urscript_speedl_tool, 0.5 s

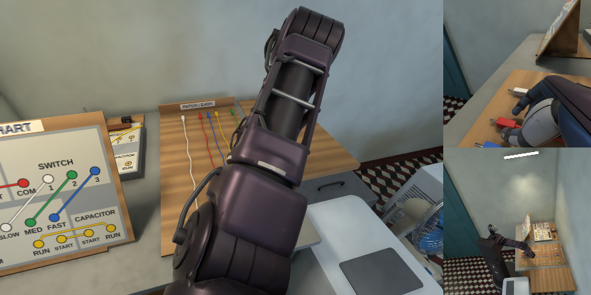R 11 457 266, 15 72 -67, -98 0 -22, 11, tips 13 22 104, 13 56 105, 5 36 63, -8 34 56, -18 33 50. Base. Head -80 42. Camera 485, 0 67 74, 100 0 0

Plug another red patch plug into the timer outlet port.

speedl(in_tool([-0.006, 0.000, 0.010, 0.00, 0.00, 0.00]), a=5)
rq_move(223)
set_thumb([0.000, 0.006, 0.000])
set_index([0.000, -0.006, 0.000])
set_middle([0.000, 0.000, 0.000])
set_ring([0.000, 0.000, 0.000])
set_little([0.000, 0.000, 0.000])
set_base([0.000, 0.000, 0.000])
set_head([0.00, 0.00])
